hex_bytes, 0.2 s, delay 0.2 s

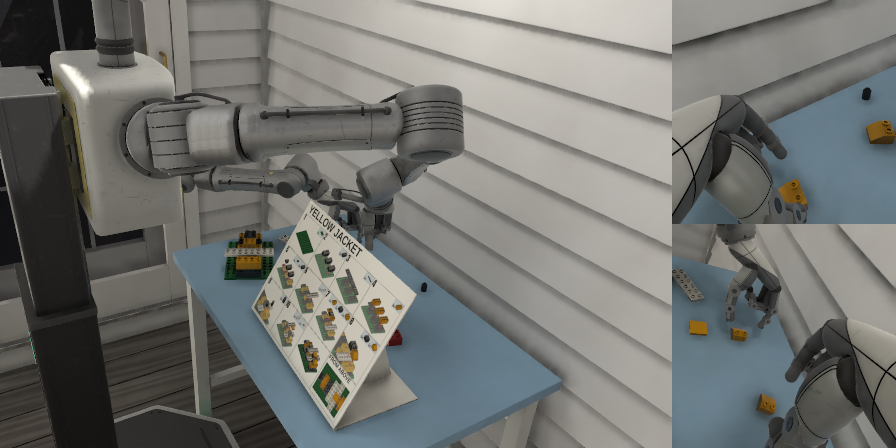R 121 668 1207, 0 100 0, 23 0 97, 26, tips 15 22 122, 17 80 124, 7 47 80, -11 43 72. L 75 769 1400, 15 91 -39, -93 0 -36, 33, tips 13 -17 134, 16 -85 136, 7 -47 80, -11 -43 71. Base. Camera 1572, 3 46 89, 100 -6 0

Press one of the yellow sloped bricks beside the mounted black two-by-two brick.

800800800800800800C128008008008008008008008008008008008007AD80A8A6800800800C708077E3800801846801800800800800800800800800800
